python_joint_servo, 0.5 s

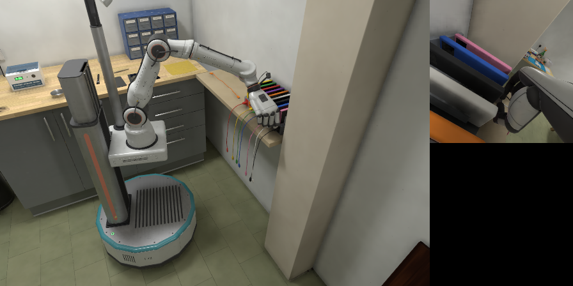R joints 6 20 94 -60 60 75, 699 -181 925, 12 -1 -99, 31 -95 5, 1, tips 25 50 155, 26 81 157, 9 64 89, -15 61 80, -31 59 72. Torso joints 392. Base. Camera 241 -1273 1728, 13 78 -61, 98 -18 -1
arm.servo_j([0.107, 0.342, 1.635, -1.054, 1.054, 1.311])
arm.gripper.move(0.001)
arm.move_thumb(0.025, 0.050, 0.155)
arm.move_index(0.026, 0.081, 0.157)
arm.move_middle(0.009, 0.064, 0.089)
arm.move_ring(-0.015, 0.061, 0.080)
arm.move_little(-0.031, 0.059, 0.072)
torso.move(0.392)
base.move(0.000, 0.000, 0.000)

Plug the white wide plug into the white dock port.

arm.servo_j([0.118, 0.315, 1.670, -1.026, 0.987, 1.267])
arm.gripper.move(0.000)
arm.move_thumb(0.026, 0.058, 0.152)
arm.move_index(0.028, 0.074, 0.152)
arm.move_ring(-0.015, 0.061, 0.079)
